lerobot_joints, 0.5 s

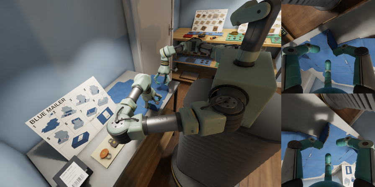R joints 80 46 -79 116 122 -96 3, 439 -139 70, -2 31 -95, -7 95 31, 40, tips 0 -22 128, 27 15 133, -27 16 133. L joints 82 37 -83 120 115 -92 23, 424 71 70, 2 -31 -95, -6 95 -31, 40, tips 0 22 128, 27 -16 133, -27 -16 133. Torso joints 337. Base. Camera 94 581 677, 48 -59 -65, -84 -53 -13
{"right_j1.pos": 79.7, "right_j2.pos": 46.0, "right_j3.pos": -78.8, "right_j4.pos": 115.5, "right_j5.pos": 121.9, "right_j6.pos": -95.9, "right_j7.pos": 3.1, "right_grip.pos": 28, "right_thumb_x.pos": 0.0, "right_thumb_y.pos": -22.4, "right_thumb_z.pos": 128.4, "right_index_x.pos": 27.1, "right_index_y.pos": 15.5, "right_index_z.pos": 133.0, "right_middle_x.pos": -26.7, "right_middle_y.pos": 15.5, "right_middle_z.pos": 132.8, "left_j1.pos": 82.4, "left_j2.pos": 37.4, "left_j3.pos": -83.0, "left_j4.pos": 119.8, "left_j5.pos": 114.5, "left_j6.pos": -91.8, "left_j7.pos": 23.0, "left_grip.pos": 28, "left_thumb_x.pos": 0.0, "left_thumb_y.pos": 22.1, "left_thumb_z.pos": 128.2, "left_index_x.pos": 26.9, "left_index_y.pos": -15.6, "left_index_z.pos": 132.8, "left_middle_x.pos": -26.7, "left_middle_y.pos": -15.9, "left_middle_z.pos": 133.0, "t1.pos": 337.2, "forward.pos": 0.0, "left.pos": 0.0, "turn_left.pos": 0.0}

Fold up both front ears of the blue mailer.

{"right_j1.pos": 73.0, "right_j2.pos": 43.6, "right_j3.pos": -74.4, "right_j4.pos": 115.4, "right_j5.pos": 117.6, "right_j6.pos": -86.6, "right_j7.pos": -0.5, "right_grip.pos": 33, "right_thumb_x.pos": 0.0, "right_thumb_y.pos": -32.0, "right_thumb_z.pos": 134.9, "right_index_x.pos": 27.3, "right_index_y.pos": 15.7, "right_index_z.pos": 133.1, "right_middle_x.pos": -27.4, "right_middle_y.pos": 15.1, "right_middle_z.pos": 132.9, "left_j1.pos": 74.7, "left_j2.pos": 35.2, "left_j3.pos": -78.2, "left_j4.pos": 119.0, "left_j5.pos": 106.3, "left_j6.pos": -82.9, "left_j7.pos": 19.3, "left_grip.pos": 33, "left_thumb_x.pos": 0.0, "left_thumb_y.pos": 32.6, "left_thumb_z.pos": 134.5, "left_index_x.pos": 26.7, "left_index_y.pos": -15.6, "left_index_z.pos": 132.8, "left_middle_x.pos": -26.2, "left_middle_y.pos": -15.6, "left_middle_z.pos": 132.3, "t1.pos": 337.2, "forward.pos": 0.1, "left.pos": -0.1, "turn_left.pos": 0.0}
